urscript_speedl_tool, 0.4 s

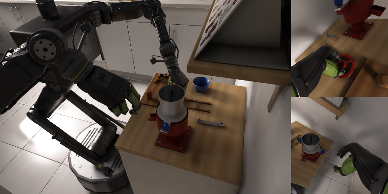R -94 363 364, 6 98 17, 93 0 -36, 36, tips 15 21 124, 24 72 125, 6 72 125, -10 40 66, -22 39 60. L 73 664 710, -18 97 -15, -63 0 78, 18, tips 15 -24 125, 15 -70 125, 6 -43 75, -10 -40 66, -21 -39 60. Base. Camera 686, -7 68 73, 99 10 0

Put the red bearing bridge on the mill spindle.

speedl(in_tool([0.000, 0.000, 0.000, 0.00, 0.00, 0.00]), a=5) # right
rq_move(160) # right
set_thumb([0.000, 0.000, 0.000]) # right
set_index([0.000, 0.000, 0.000]) # right
set_middle([0.000, 0.000, 0.000]) # right
set_ring([0.000, 0.000, 0.000]) # right
set_little([0.000, 0.000, 0.000]) # right
speedl(in_tool([0.000, 0.000, 0.000, 0.00, 0.00, 0.00]), a=5) # left
rq_move(255) # left
set_thumb([0.003, -0.031, -0.007]) # left
set_index([0.003, 0.030, -0.006]) # left
set_middle([-0.001, 0.000, -0.007]) # left
set_ring([0.000, 0.001, -0.006]) # left
set_little([-0.001, 0.000, -0.008]) # left
set_base([0.000, 0.000, 0.000])
